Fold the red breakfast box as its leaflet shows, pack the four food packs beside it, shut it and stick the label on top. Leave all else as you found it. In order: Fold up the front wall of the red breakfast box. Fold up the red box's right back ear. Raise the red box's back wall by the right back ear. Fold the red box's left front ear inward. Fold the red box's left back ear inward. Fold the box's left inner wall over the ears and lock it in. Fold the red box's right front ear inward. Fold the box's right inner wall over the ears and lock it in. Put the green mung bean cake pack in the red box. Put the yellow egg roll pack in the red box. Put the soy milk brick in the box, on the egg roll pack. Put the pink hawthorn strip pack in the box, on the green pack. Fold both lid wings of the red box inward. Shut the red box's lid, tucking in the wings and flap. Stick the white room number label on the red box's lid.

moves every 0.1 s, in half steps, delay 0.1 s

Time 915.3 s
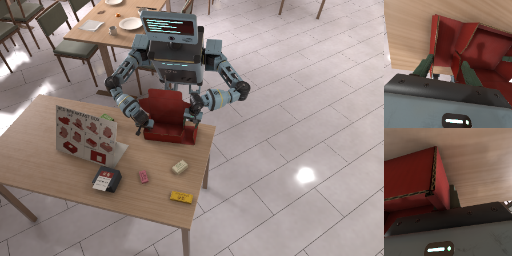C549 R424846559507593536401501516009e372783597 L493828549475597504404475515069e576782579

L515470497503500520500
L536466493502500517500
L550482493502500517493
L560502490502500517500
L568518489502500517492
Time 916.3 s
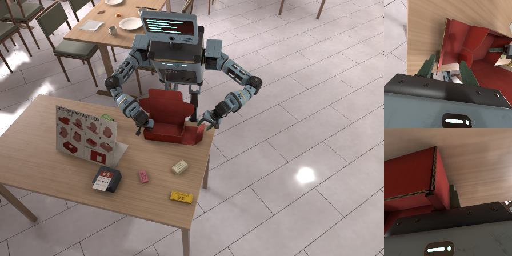C549 R424846559507593536401501516009e372783597 L518828546446584508417446513058e599785599

L508502498499500502497
R499504502
hold
hold
hold
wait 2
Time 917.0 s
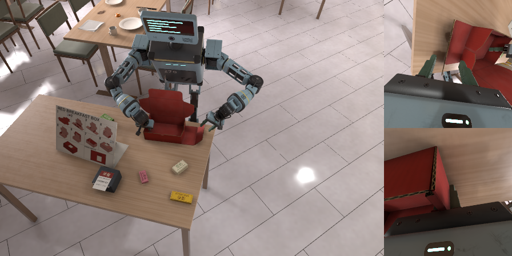C549 R424846559507593536401501516009e372783597 L519828546445583508418444513055e600785599

L501500503
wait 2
L500500500
hold
L500500500502500501495
L494512499503500504500
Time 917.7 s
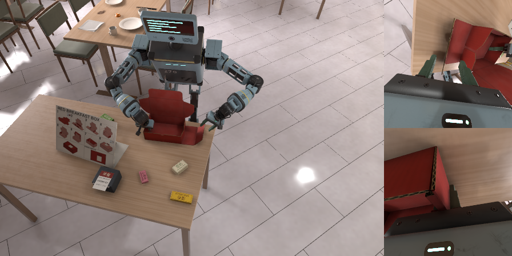C549 R424846559507593536401501516009e372783597 L520828546445583508418444513051e600785600

L485530498502500505487
L478538499502500505500
L476538503501500503488
L480528503
L490514501500500500474
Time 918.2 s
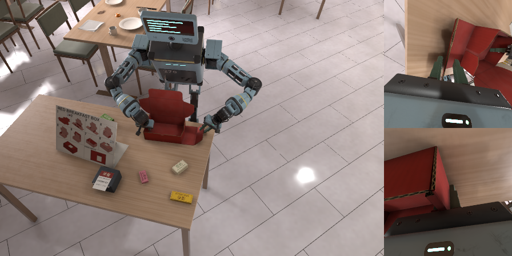C549 R424846559507593536401501516009e372783597 L514837546442581509420441512026e597789598

L498504499
hold
hold
hold
L496496500499500490500
L488490500496500475500
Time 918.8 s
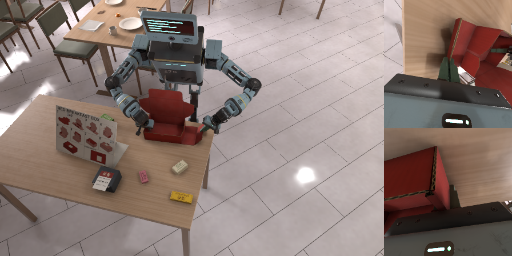C549 R424846559507593536401501516009e372783597 L514837546443581509420442512002e597789597

L478476502494500458500e464468453
L470464504492500445500
L463454505491500442500
L456448505491500442500
L446448507492500448500
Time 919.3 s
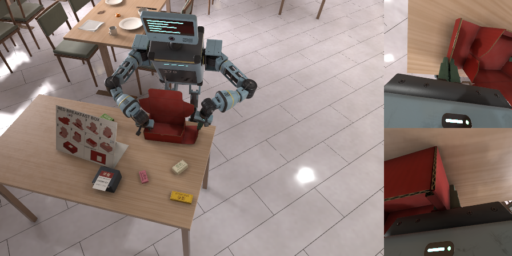C549 R425846559507593536401501516009e372783597 L507828547486599503402486514002e579779580

L439450507493500455500e386444441
L433454509495500463500e386430455
L431462510496500470500e391424469
L430474511496500475500e392428481
L431484510495500476518e388438491
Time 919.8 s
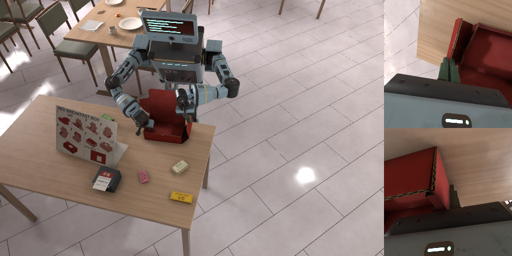C549 R424846559508593536401501517009e372783597 L491816550526597497405526514002e548761569

L447486505e429454500
L474480502500500504500
L500472500504500530500
L513460498508500555500
L538468494510500560500
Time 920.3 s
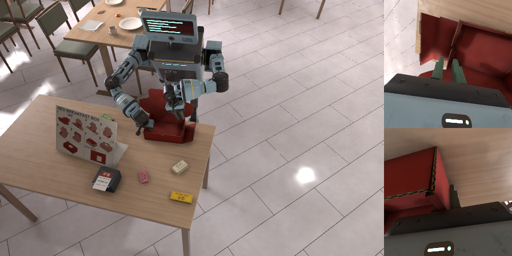C549 R424846559507593536401502516009e372783597 L483810551520598497403520514020e550755570

L563486489509500551500
L583502487507500541503e634536547
L595510486506500535500e626536558
L599512486505500532500e615534569
L600512485505500532500
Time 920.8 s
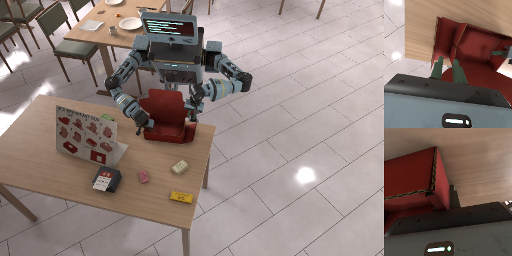C549 R424846559507593536401502516009e372783597 L503808548477597504404477514023e586765584

L587526487506500531500
L569542488506500531500
L539562492505500528500
L510584499504500525517
L473576503504500530500
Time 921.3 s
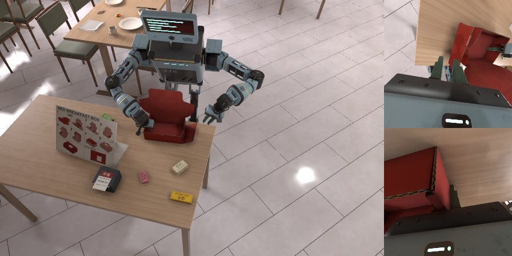C549 R425846559507593536401501516009e372783597 L521820545450586508414450512023e600776598

L443550507504500539533e500536504
L425522511504500539500
L418504512505500532525
L418496512505500532500
L424494513506500535507
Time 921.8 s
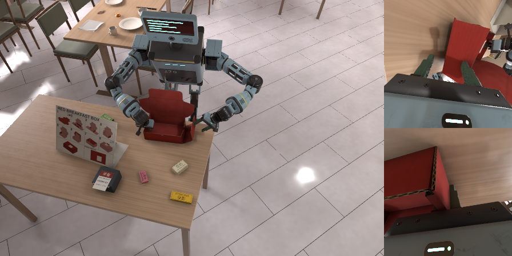C549 R424846559507593536401501516009e372783597 L503828548425566512435425510079e597786596

L427492512507500541500
L430486511509500546497
L443486507507498541500e476566507
L459488504504498530500e476560510
L473492503502500517500e484538507
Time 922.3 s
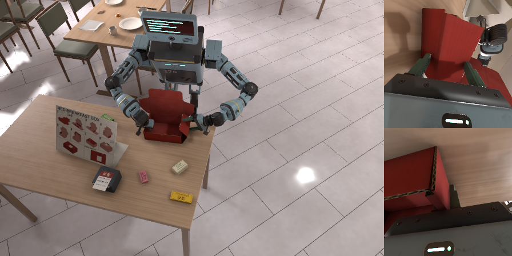C549 R424846559507593536401501516009e372783597 L485825550406531514469405504081e591801597

hold
hold
hold
hold
hold
L495502502498500487500e497494494
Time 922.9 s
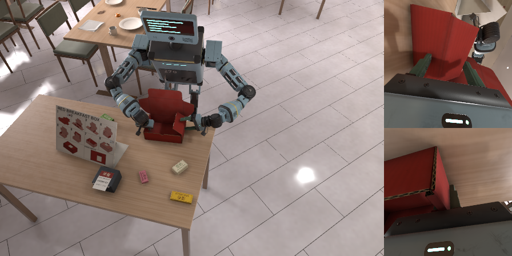C549 R424846559507593536401502516009e372783597 L484825551406530514470405504078e590803597

L490504501497500473495
L486506501495500460500
L486510501491502449495
L487512502492502445500
L491516500493500443493
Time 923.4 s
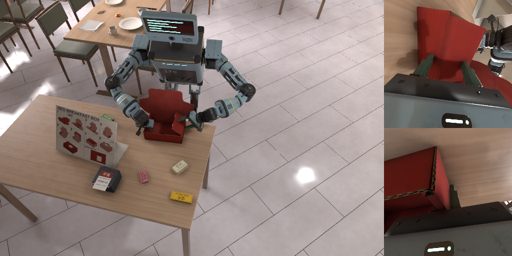C549 R424846559507593536401501516009e372783597 L480827552428568512433427510063e586791588

L494520499491500442500
L497522498490500444491
L498524499492500445500
L498526499492500445492
L503530499492500448500
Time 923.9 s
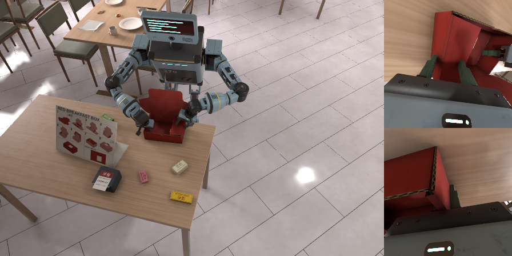C549 R424846559507593536401501516009e372783597 L480832551468594505407467514046e570780576

L503532499493500455490e433476472
L504534500497500469494e452488483
L502538501498500483493e473502492
L504540500500500491494
L504534500501502498488
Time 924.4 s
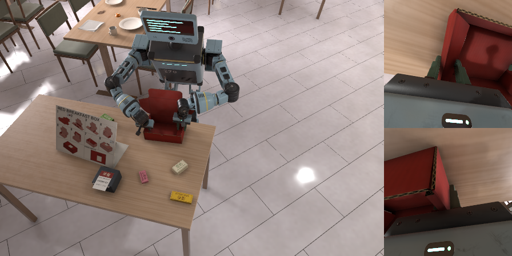C549 R424846559507593536401501516009e372783597 L481841551494600501401494515033e558777571

L509528500500500496500
L512520500499500493478
L510516499501500494500
L507512499500500496491
L506510501502500497493
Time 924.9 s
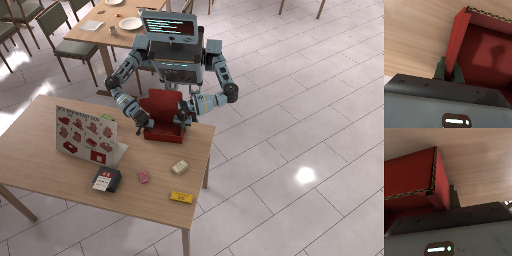C549 R424846559507593536401501516009e372783597 L484843551500600500401500514012e558778571

L504508500503500499494
L503508499502500501494
L502508501502500501495
L502508501500500500495
hold
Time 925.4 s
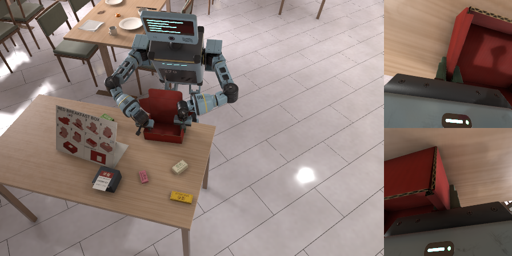C549 R424846559507593536401501516009e372783597 L484843551500600500401500514009e558778571

hold
hold
hold
hold
L504506500502500501507
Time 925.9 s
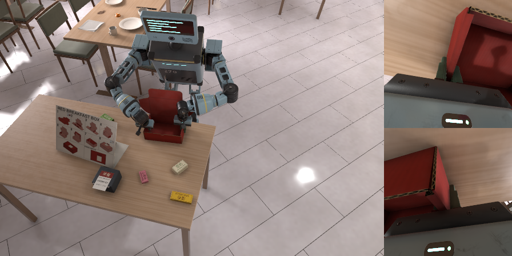C549 R424846559507593536401501516009e372783597 L484843551500600500401500514009e558778571

L504508500504500500500
L507508499525500496500
L504510500550500493500
L503512502560500490500
L504512505557500493507
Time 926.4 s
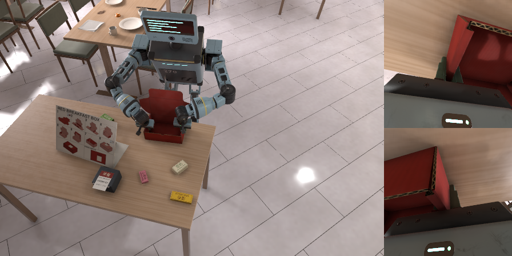C549 R425846559508593536401502516009e372783597 L485844551505596529401500515009e550781570

L504518505535500494500
L503526502
L503530502
L503532502
hold
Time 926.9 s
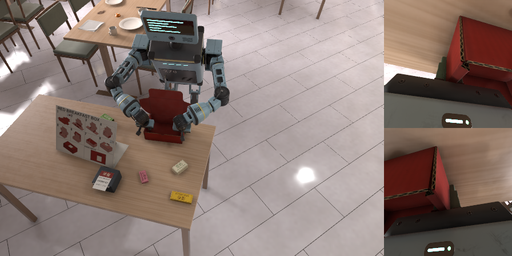C549 R425846559507593536401502516009e372783597 L485845551507591540401500515009e544783570

hold
hold
L503524506510498499500
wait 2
L503530506
L503534506
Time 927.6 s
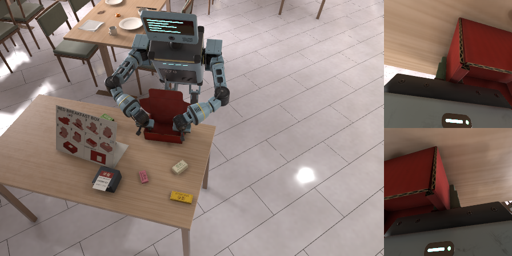C549 R425846559507593536401502516009e372783597 L485846551507591540401500515009e545784570

L503538506
L503538506
L505538507
L504540509
hold
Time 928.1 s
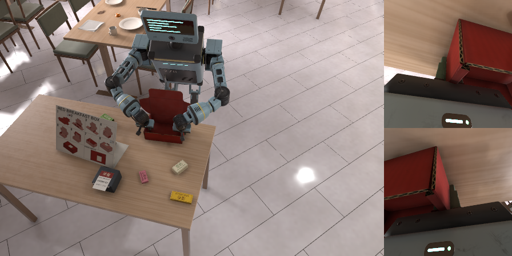C549 R425846559507593536401502516009e373783597 L485846550506592538401500516010e545784570

hold
hold
L504540509
R496504500504500500512 L504540509516498500510
R497502498 L506530510516498500509
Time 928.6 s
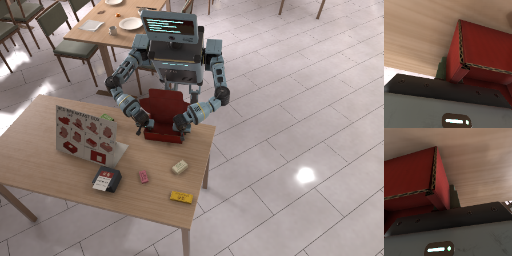C549 R425845559508593536401502516016e373783597 L485846550506593537401500515019e545784570

R497500494502500501518 L506514510517498498514
R497484489500500500500 L507494508
R497458489500500500508 L504470505513498498517
R500424491 L503440499
R501400494500502500508e496450495 L498412495506500501507e497456494
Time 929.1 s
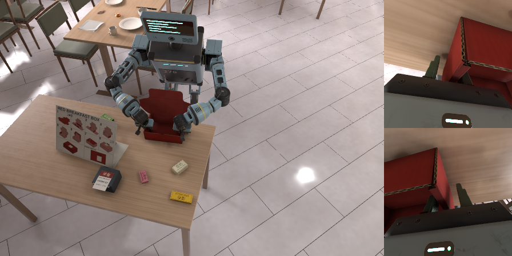C549 R424836557507593536401502516042e372779596 L485839550507590542401500514039e546781570

R495398497500504500500e491444500 L499404490e494448494
R489406503499508502504 L497404489503500499504e493446496
R472434517498522508500 L498416492e492442498
R451470535497540514504 L499434493e494446499
R432498549494556519500 L498458495e495458502
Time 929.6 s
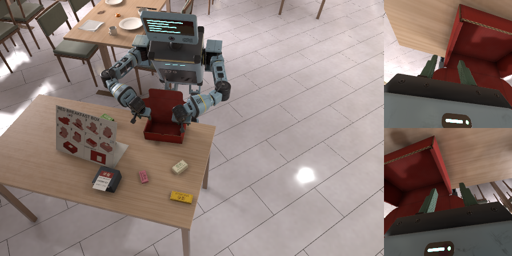C549 R418816561508594532406497534058e364768600 L485815548507590544401500515050e544766569

R421516559493564521503 L498484499e499486502
R418520562490568522500 Le502498501
R417528566493570521504 L502506501
R417522564492570518500
R416524565493570517504
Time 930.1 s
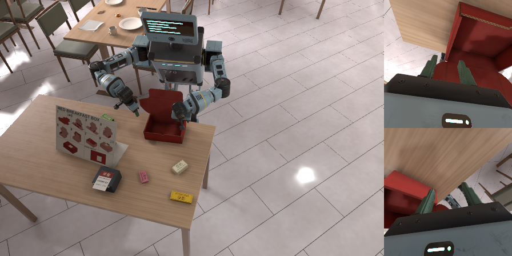C549 R399820577507598521442487580065e342768624 L485813548507590544401500515050e544764568

R416524565493572517500e447500603
R416524565494572515503
R416524565493570512500
R415524567491570511504 L500504500500500500500
R414522564490570510500 L500500500
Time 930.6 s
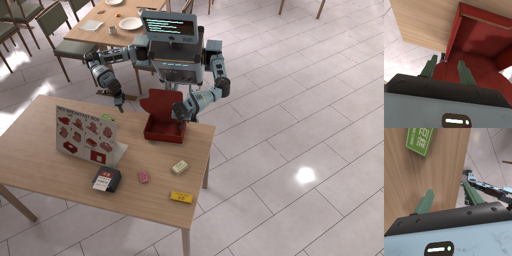C549 R373827597504600509514491599076e329769656 L485813547507590544401500515050e544764569

R416522565491570509500
R426520559493560508500
R441516545494548506500
R464510528496530503500
R485504510499512502503
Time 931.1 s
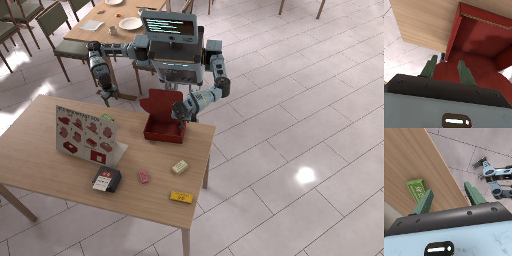C549 R356832610500600501560499580076e329768681 L485813548507590544401500515050e544764569

R497502501
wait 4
R500500500
hold
hold
R499500502 B502500500
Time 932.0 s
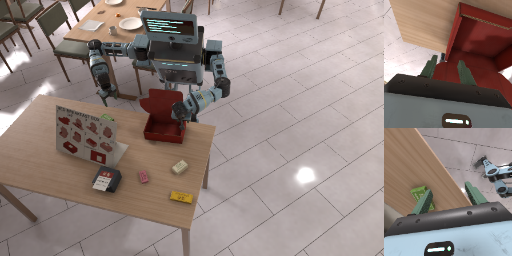C549 R355832610500600501561500579079e329768681 L485813547507590544401500515050e544764569

B511498501
B525496504
B539494506
B547494506
R500502496 B547494506
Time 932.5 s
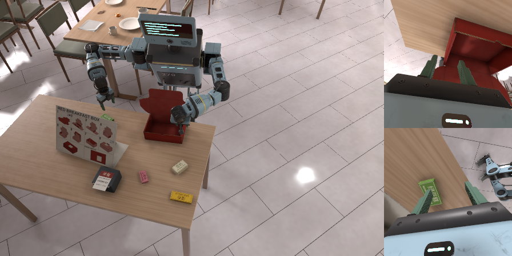C549 R351832591500600501560499580079e325768664 L482814530506590544401500513050e541764555

B537495505
B521497503
hold
hold
hold
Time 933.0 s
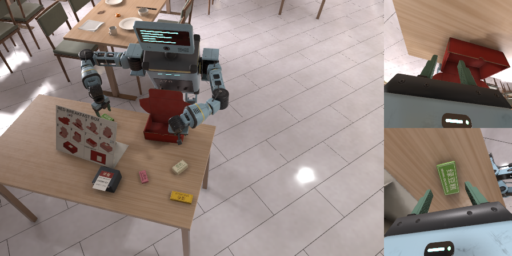C549 R350832583500600501559499580079e322768652 L481813523506590544401500512050e539764545

hold
hold
hold
hold
R500516500
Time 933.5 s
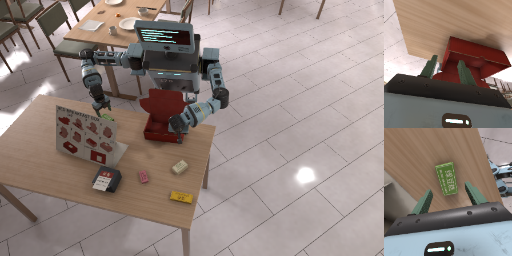C549 R350832583500600501559500580079e322768653 L481813523506590544401500512050e540764545

R500534500
R498550499500502500500
R498558499
R500554500
R500540500497502501500
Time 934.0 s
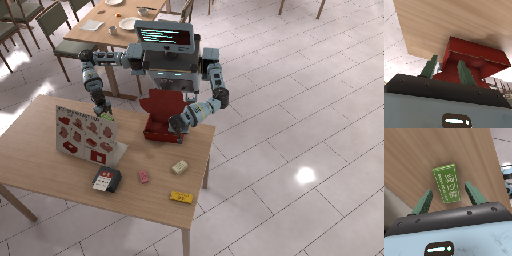C549 R350845582500600501560499580079e322769650 L481813523506590544401500512050e540764545

R501520498
R500506500500500500500
hold
R500500500500500500464
hold
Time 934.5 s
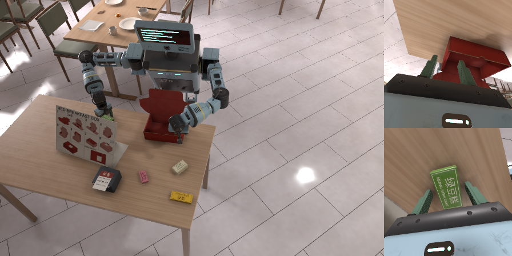C549 R350847582500600500561500579071e322770649 L481813523506590544401500512050e540764545

hold
hold
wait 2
R500498500
R500484500500500500490
R500466500
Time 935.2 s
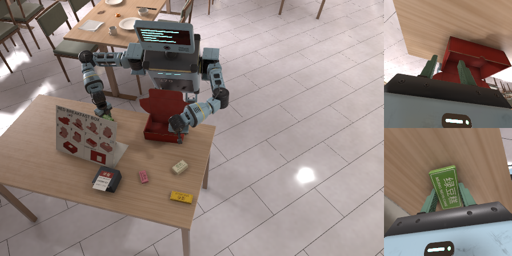C549 R350846582500600500561500579050e322769650 L481813523506590544401500512050e540764545

R501448498
R501442498
R500462500
hold
hold
